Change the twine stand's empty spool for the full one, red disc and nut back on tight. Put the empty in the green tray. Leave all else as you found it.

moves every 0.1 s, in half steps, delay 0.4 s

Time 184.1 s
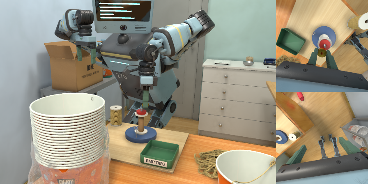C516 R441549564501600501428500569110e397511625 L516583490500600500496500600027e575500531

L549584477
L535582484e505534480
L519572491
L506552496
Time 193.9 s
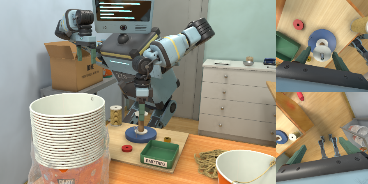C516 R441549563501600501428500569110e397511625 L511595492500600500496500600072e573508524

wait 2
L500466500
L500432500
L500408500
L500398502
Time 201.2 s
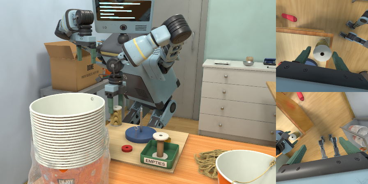C516 R441549563501600501428500569110e397511625 L481600523500600500546500589072e547505518

hold
hold
L500488500500500500494
L504472498
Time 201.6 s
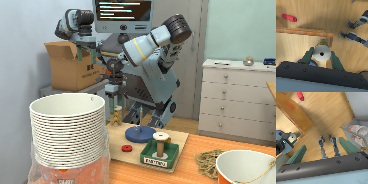C516 R441549563501600501428500569110e397511625 L481600523500600500547500588054e547505518

L515446485500492500500
L528424470500486500500
L541418456500482500500
L549420447500480500500
L556424441500480500500
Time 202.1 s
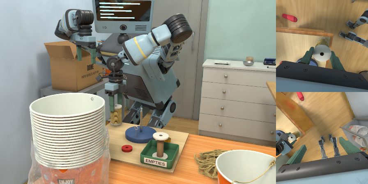C516 R441549563501600501428500569110e397511625 L482597523500600500547500588053e549504519

L558428439500480500500
L560434435500478498500
L562440434500478498500e545518511
L560452435500480500500
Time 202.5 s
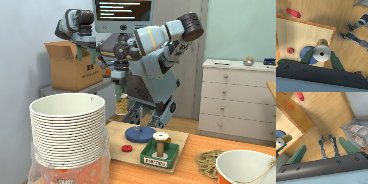C516 R441549563501600501428500569110e397511625 L490580514500600500535500594053e563503523

L556468441498482500500
L536498460498486498500
L517522481500492498500
L504522492500496498500
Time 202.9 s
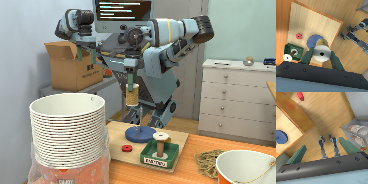C516 R441549564501600501428500569110e397511625 L502566501500600500520500598053e576506526

hold
hold
L500500502
L500502500
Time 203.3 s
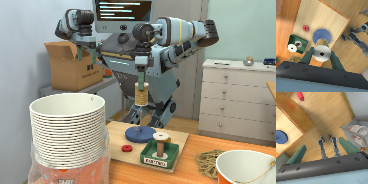C516 R441549563501600501428500569110e397511625 L511564492500600500510500599053e580510526

L500512500
L500524500
L500534500
L500540500
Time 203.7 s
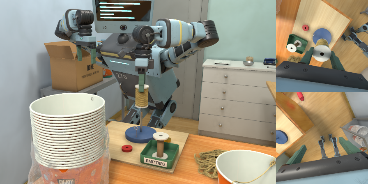C516 R441549563501600501428500569110e397511625 L511565492500600500510500600053e580510526

L500556502
L500574502
L500584500
L500582500
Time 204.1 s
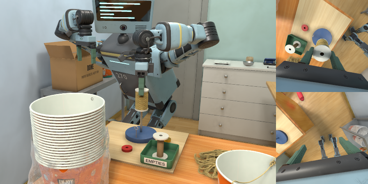C516 R441549563501600501428500569110e397511625 L511570492500600500510500600053e580512525

L500564500
L500542500
L500518502
hold
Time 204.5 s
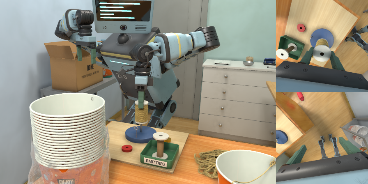C516 R441549563501600501428500569110e397511625 L511585492500600500510500600053e580516522

L502502500
hold
L500502500500500500514
hold
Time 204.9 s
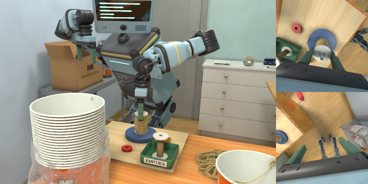C516 R441549564501600501428500569110e397511625 L511595492500600500510500600054e580519520

hold
hold
L500500500
hold
hold
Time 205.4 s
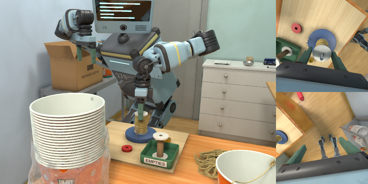C516 R441549563501600501428500569110e397511625 L511595492500600500510500600067e580519520

L500478500
L500456500
L500442500
L498438496500500500490
L489448475
L479468451
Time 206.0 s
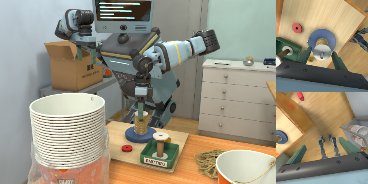C516 R441549563501600501428500569110e397511625 L511592492500600500510500600067e580519521

L466502428
L459534413
L459560413
L463576420
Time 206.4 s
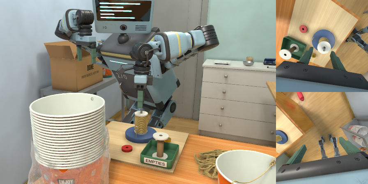C516 R441549564501600501428500569110e397511625 L509581489500600500510500600057e579515523

L472590436
L479598453
L488592473
L495572488
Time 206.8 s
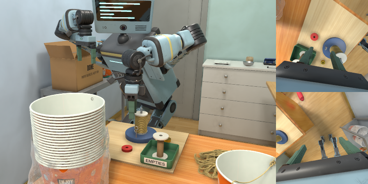C516 R441549563501600501428500569110e397511625 L501589471501600500510499600057e564514516

L500540496
hold
hold
L500500500
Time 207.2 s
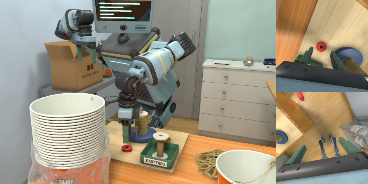C516 R441549563501600501428500569110e397511625 L497608463501600500510500600057e551522509

L500504500
L500522500
L500538500
L500530500
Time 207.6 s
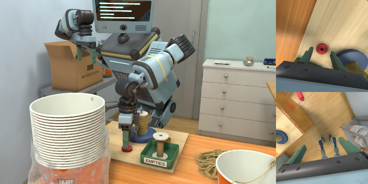C516 R441549564501600501428500569110e397511625 L497611462500600500510500600057e550525509

hold
L500500500
L500500500500500500460
L500502500500500500460
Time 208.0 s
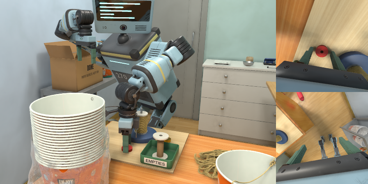C516 R441549563501600501428500569110e397511625 L497617462500600500510500600057e550526508

L500500500500500500460
L500500500500500500490
L500500500500500500490
L500500500500500500490
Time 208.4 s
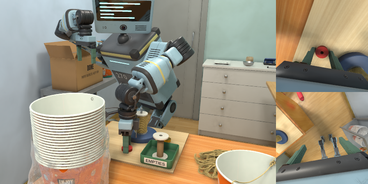C516 R441549564501600501428500569110e397511625 L497617462500600500510500600041e549527508

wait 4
L500488500
L502472502
L504446506
L507422512
L512410527
L520412541
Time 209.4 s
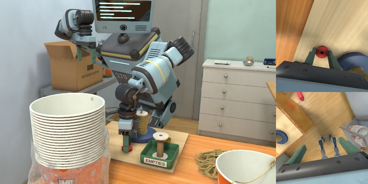C516 R441549563501600501428500569110e397511625 L497616462500600500510500600039e549527508

L525420554
L528428562
L530436570
L534446574
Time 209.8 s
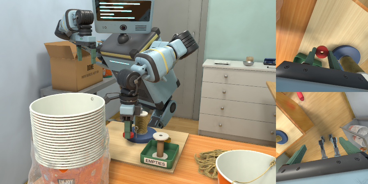C516 R441549563501600501428500569110e397511625 L499601465500600499510501600039e555520511

L534462574
L530480566e555516521
L519506543
L509524519
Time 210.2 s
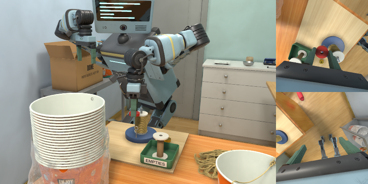C516 R441549563501600501428500569110e397511625 L504585478500600499510501600039e569513518

L502520504
hold
hold
hold
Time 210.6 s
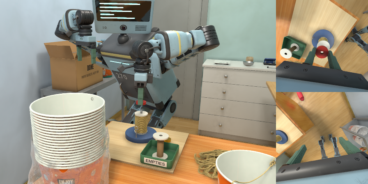C516 R441549564501600501428500569110e397512625 L510580492500600499510501600039e580515523

L500510500
L500520500
L500524500
L500524500
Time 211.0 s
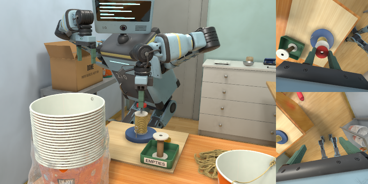C516 R441549564501600501428500569110e397512625 L511583492500600500510500600039e581516523

L500524500
L500522500
L500514500
hold
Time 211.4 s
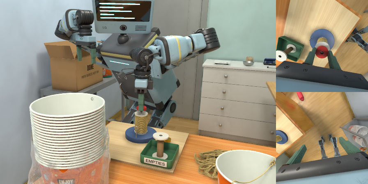C516 R441549563501600501428500569110e397512625 L511587492500600500510500600039e581517522

hold
L500502500500500500515
hold
L500500500
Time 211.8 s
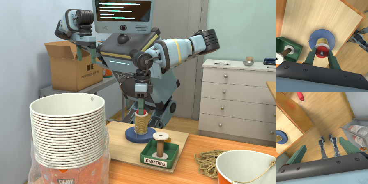C516 R441549563501600501428500569110e397512625 L511590492500600500510500600039e580518521

hold
hold
hold
L500468500
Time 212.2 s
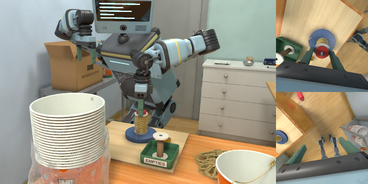C516 R441549563501600501428500569110e397512625 L511591492500600500510500600054e580519521

L502444498500500500492
L518460493500496500500
L537496484502494500500
L560524471500492500500
L572540464500492500500
L570550468500492500500
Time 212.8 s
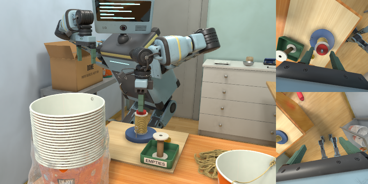C516 R441549563501600501428500569110e397512625 L511585492500600500510500600049e581517523

L564554472500492498500
L558562473500492498500
L554572475500494500500
L539570482498494500500
